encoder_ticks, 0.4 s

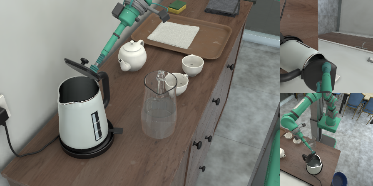R joints 109 21 15 78 28 92 -69, 101 -628 278, 76 -25 -60, 65 19 74, 0. Torso joints 541. Camera 675 -210 804, -68 -32 -66, -43 90 -1
3286,2283,2214,2936,2363,3090,1265,0,541

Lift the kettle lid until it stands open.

3354,2334,2242,2934,2448,3238,1112,0,541
